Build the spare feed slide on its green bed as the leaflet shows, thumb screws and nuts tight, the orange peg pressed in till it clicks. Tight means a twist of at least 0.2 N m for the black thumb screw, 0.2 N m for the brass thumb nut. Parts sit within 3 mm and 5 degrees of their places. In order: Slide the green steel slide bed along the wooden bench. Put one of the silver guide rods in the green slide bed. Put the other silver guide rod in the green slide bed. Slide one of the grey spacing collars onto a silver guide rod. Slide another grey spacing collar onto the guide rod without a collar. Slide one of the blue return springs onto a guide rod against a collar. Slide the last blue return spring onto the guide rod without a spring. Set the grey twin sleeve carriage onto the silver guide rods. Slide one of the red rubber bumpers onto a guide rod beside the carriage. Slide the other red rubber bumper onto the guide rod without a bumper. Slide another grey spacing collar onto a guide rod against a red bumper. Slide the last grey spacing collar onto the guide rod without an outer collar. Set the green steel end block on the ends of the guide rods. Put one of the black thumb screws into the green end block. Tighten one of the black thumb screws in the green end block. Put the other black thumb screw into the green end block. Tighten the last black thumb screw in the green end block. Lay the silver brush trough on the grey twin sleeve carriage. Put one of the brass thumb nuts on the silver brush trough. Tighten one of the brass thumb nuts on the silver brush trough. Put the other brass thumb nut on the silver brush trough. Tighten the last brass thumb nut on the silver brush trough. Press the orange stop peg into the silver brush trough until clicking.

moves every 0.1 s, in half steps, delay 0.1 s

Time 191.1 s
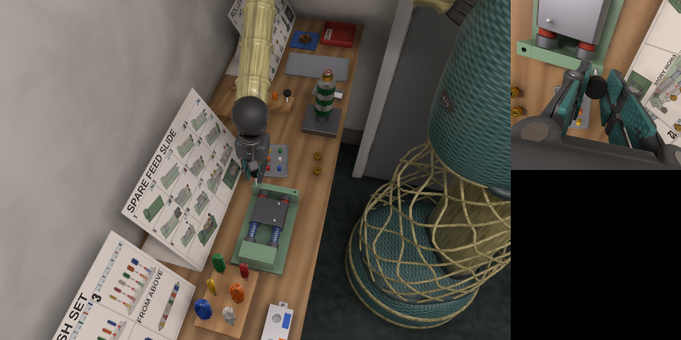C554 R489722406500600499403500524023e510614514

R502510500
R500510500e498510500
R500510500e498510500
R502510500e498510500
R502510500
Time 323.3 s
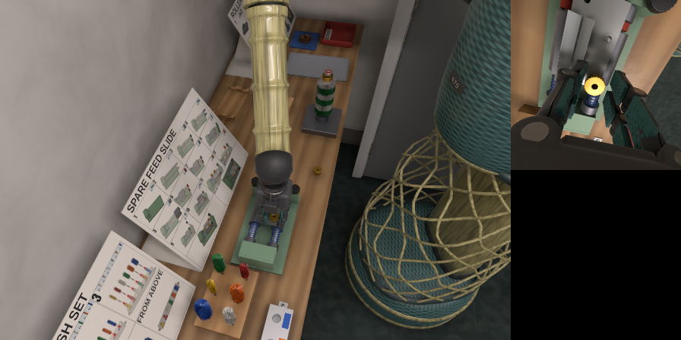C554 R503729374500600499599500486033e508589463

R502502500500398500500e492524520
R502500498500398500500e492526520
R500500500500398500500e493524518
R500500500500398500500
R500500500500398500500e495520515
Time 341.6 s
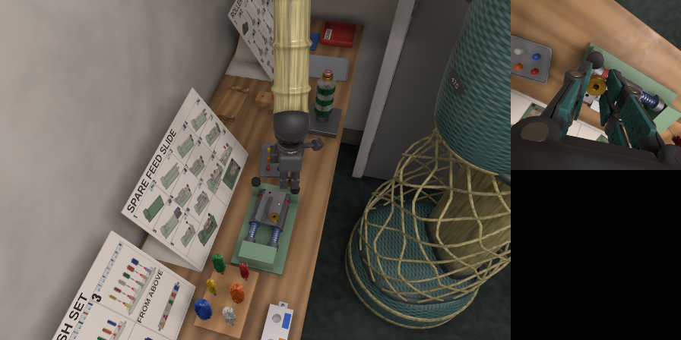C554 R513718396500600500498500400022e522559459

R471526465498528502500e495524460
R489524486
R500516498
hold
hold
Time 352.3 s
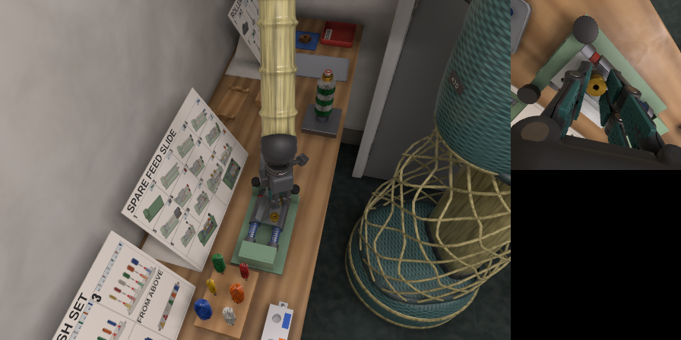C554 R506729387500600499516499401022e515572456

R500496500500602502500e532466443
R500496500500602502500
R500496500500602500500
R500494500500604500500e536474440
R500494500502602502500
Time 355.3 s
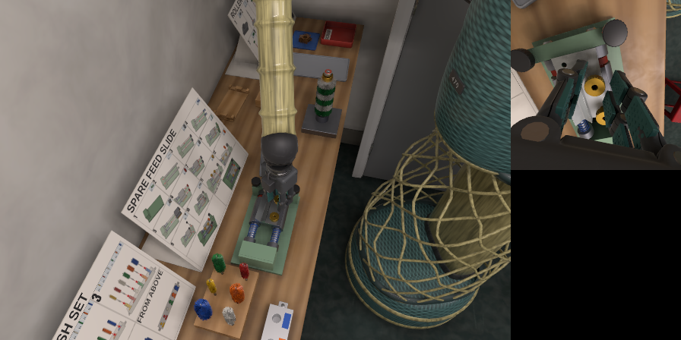C554 R506728388500600499576500435033e511579466

R502500498500398500500
R502502500500398500500e489526529
R502500500500396500500
R500500500500396500500e492522522
R500500498500398500500
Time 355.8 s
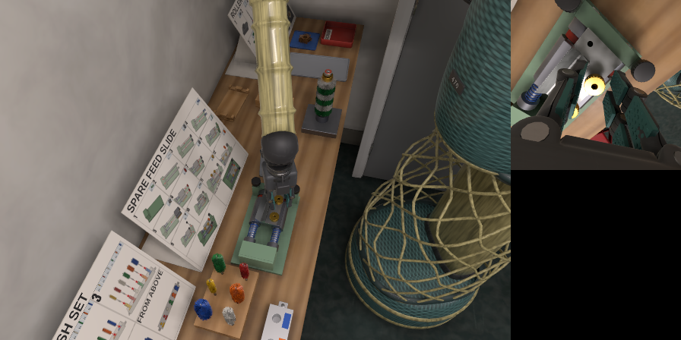C554 R506728388500600499596500528033e508586473

R500502500500398500500e494522520
R502500500500398500500
R502498500500400500500e495518517
R500500500500400500500
R500502500500402500500e496516511
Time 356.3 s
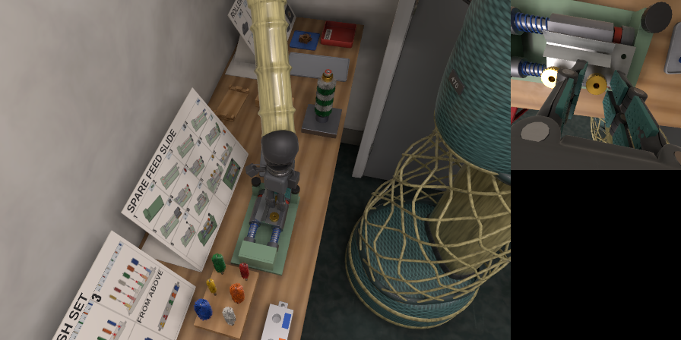C554 R506728387500600499529501596033e507591478

R500500498500402500500e496516513
R502500498500422500500
R500500500500462500500
R500498500500490500500
hold
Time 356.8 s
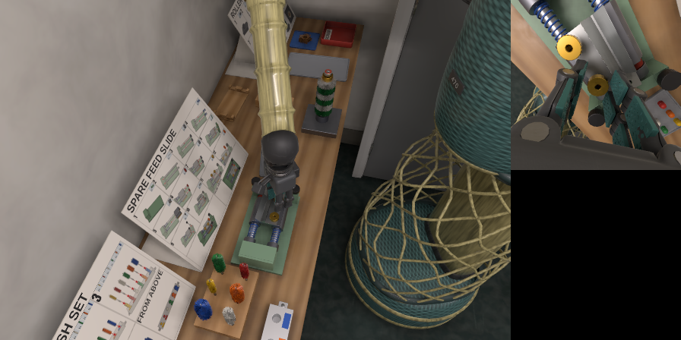C554 R506728387500600499457501590033e506594480

R500500500500500500480
hold
hold
hold
R502500500500520500500e499502504
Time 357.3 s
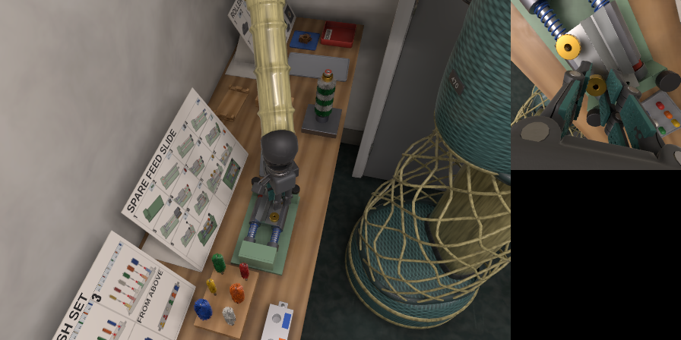C554 R506728388500600499457500590022e506594480

R502500500500558500500
R502500500500588500500e502490491
R502500500500598500500
R502500500500598500500e504486487
R502500500500600500500
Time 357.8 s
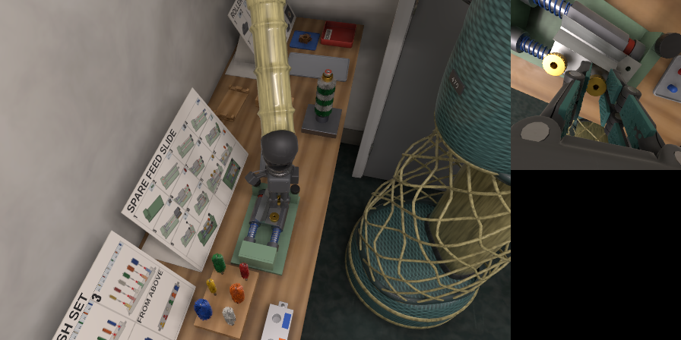C554 R506728387500600499514501599022e506592479

R502500500500602500500e504484489
R502500500500602500500
R502498500500602500500e506482480
R502498500500604500500e507480482
R502498502500604500500
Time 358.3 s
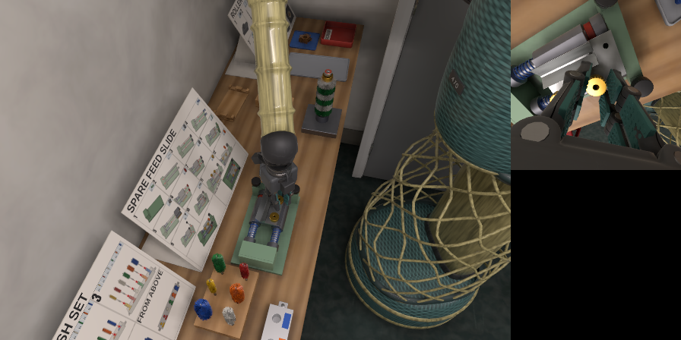C554 R506728387500600499590500544022e508587474

R502498502500602500500e509476474
R502498502500602500500e510478476
R502498502500602500500e511476473
R502498502500604500500e514472465
R502498502502604500500e514470465
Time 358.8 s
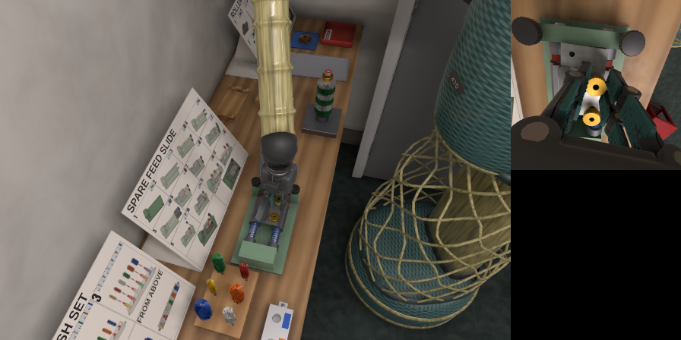C554 R506729387500600499586499449022e510581468

R502498502502602500500
R502498502500602500500e520468457
R502498502500602500500
R500496502502602500500e523468451
R500496500502604500500
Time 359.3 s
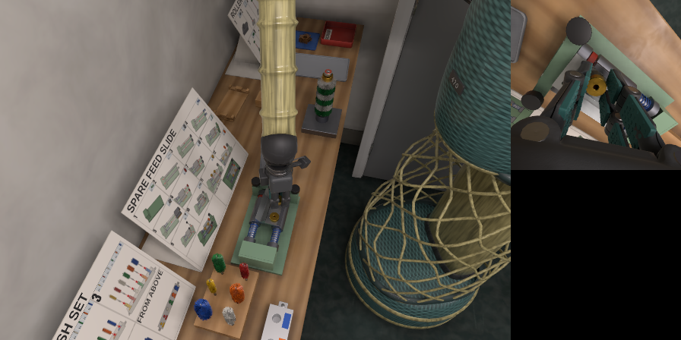C554 R506729387500600499505499400022e515572456

R500496502500604500500e530468443
R500496500500602500500
R500496500502602500500e536470440
R500496500502602502500e536474440
R500494500502602502500
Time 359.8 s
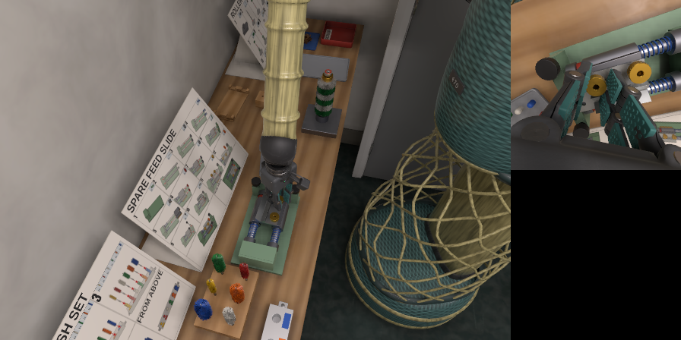C554 R506729387500600499419500442022e523564441

R498494500500590500500
R498494500500550502500
R500494500500514502500
hold
hold
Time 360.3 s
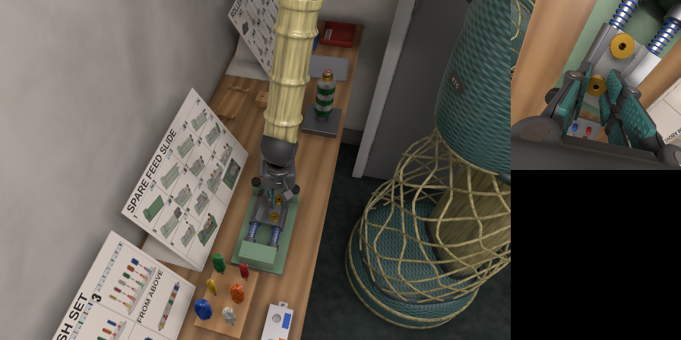C554 R506729387500600499400500500022e529561430

R500500500500500500500
hold
hold
hold
hold
hold
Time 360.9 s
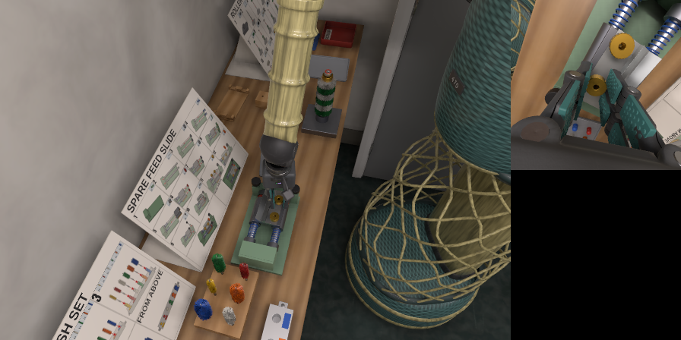C554 R506729388500600499400500500022e529561430

hold
hold
R500500500500500500511
hold
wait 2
R500500500500498500500
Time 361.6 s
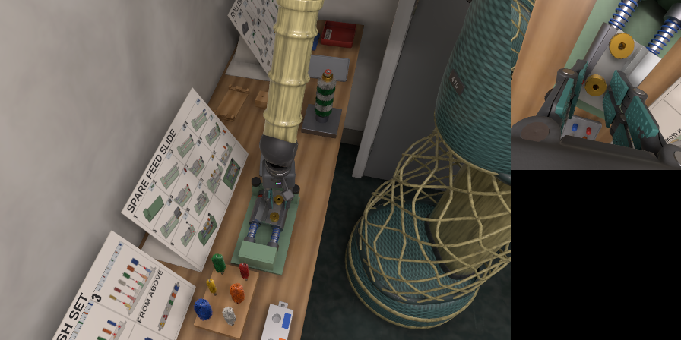C554 R506729388500600499400500500033e529561430

R500498500500464500500
R502496500500424500500e477508541
R502496500500404500500
R500498500500400500500e466520559
R500500498500400500500
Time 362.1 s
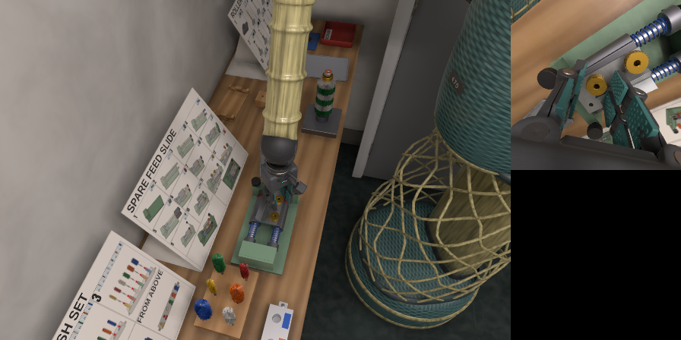C554 R506728388500600499416499445033e525563437

R500502500500400500500e465530562
R500500500500400500500
R502500500500400500500e470534559
R502500498500400500500
R502502500500402500500e475536550
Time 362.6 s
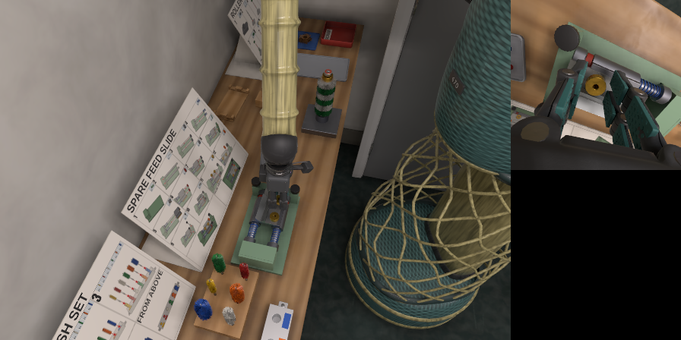C554 R506728388500600499489499401033e516571454

R500500500500402500500
R500502500500400500500e481532540
R502500498500400500500
R502500500500400500500e486530533
R502500500500400500500
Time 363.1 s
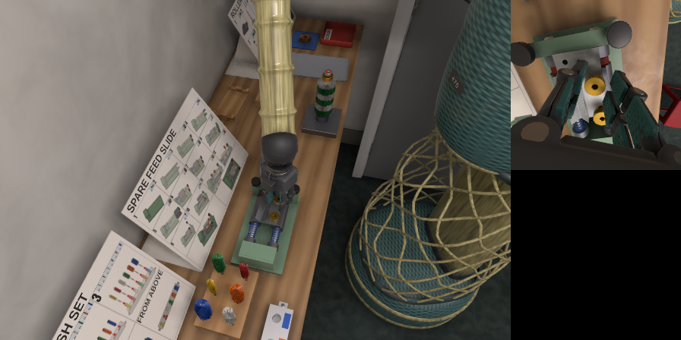C554 R506728387500600499581500441033e511579466

R502502500500400500500e489528529
R500500500500400500500
R500500498500400500500e491524526
R500500498500400500500
R500500500500400500500e493520518
